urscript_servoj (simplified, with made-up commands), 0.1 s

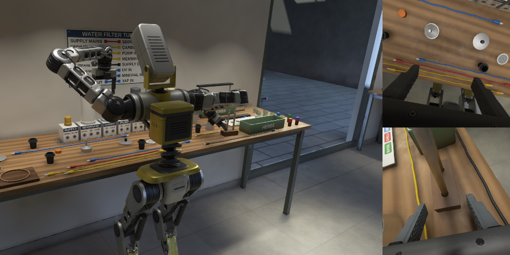R joints 95 98 -119 105 -140 85 -62, 269 -644 58, -11 -70 -71, -99 15 0, 66. L joints 139 37 -107 109 -53 91 -114, 359 130 332, 6 0 -100, -1 -100 0, 88. Torso joints 378. Base. Camera -1235 820 727, 74 -59 -31, -61 -79 7
right: servoj([1.6648, 1.7140, -2.0778, 1.8360, -2.4384, 1.4901, -1.0823])
right: rq_move(102)
left: servoj([2.4268, 0.6541, -1.8648, 1.9004, -0.9217, 1.5857, -1.9897])
left: rq_move(51)
set_torso([0.378])
set_base([0.000, 0.000, 0.0000])

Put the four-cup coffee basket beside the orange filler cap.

right: servoj([1.6853, 1.7349, -2.0412, 1.8767, -2.4304, 1.5454, -1.1135])
left: servoj([2.3683, 0.7218, -1.9299, 1.9994, -1.0460, 1.4923, -1.9875])
set_base([0.000, 0.000, -0.0002])
